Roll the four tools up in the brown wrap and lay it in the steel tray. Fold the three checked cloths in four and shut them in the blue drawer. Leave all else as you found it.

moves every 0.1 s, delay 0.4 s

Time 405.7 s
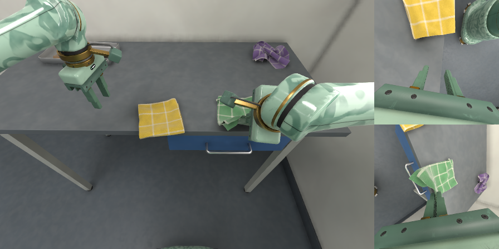C552 R542586323507583556511444582003e611542290 L438587342500600500481500402040e390545290 E500552

R499497499497500501500
hold
hold
hold
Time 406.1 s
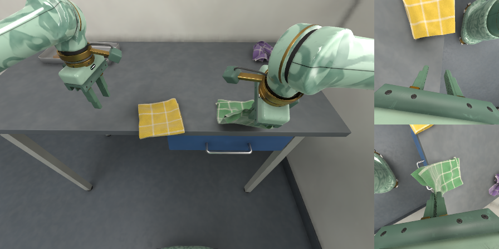C552 R542581322505594535511465593003e611536290 L438587342500600500481500402040e390545290 E500552

hold
R501502502497500500500
R501505507494500501500
R502509515491500501500
R503511523489500501500
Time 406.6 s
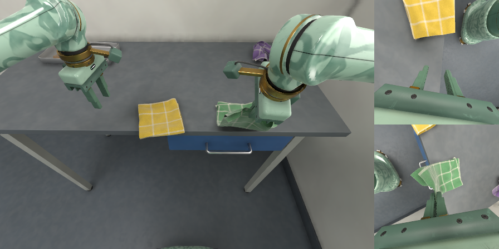C552 R542581322504594532512467594003e611535290 L438587342500600500481500402040e390545290 E500552

R504513530487500502500
R504514533486500502500
R504517534486500502500
R503519533487500502500
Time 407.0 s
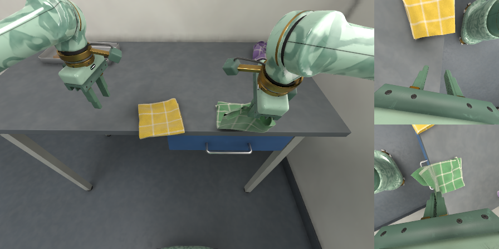C552 R542583325503597525512475596003e610537291 L438587342500600500481500402040e390545291 E500552

R503521533488500502500
R504522532489500501500
R504523529490500501500
R503523526491500501500
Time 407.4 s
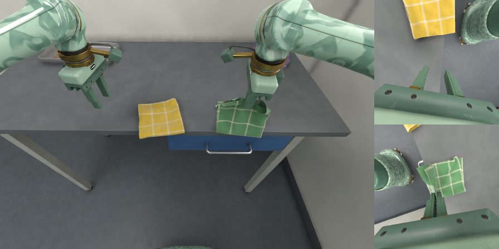C552 R544589338501600505512495599003e604541295 L438587342500600500481500402040e390545290 E500552

R503522522493500501500
R502519517494500501500
R502515511494500500500
R501511505494500500500
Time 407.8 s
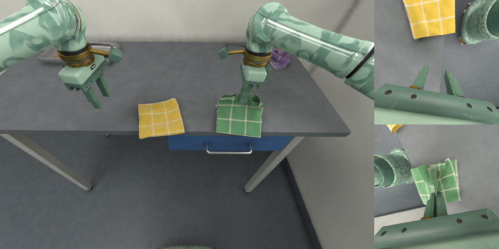C552 R545598351498599487512513598003e592546302 L438587342500600500481500402040e390545290 E500552

R500506501
R500502500499500500500
hold
hold
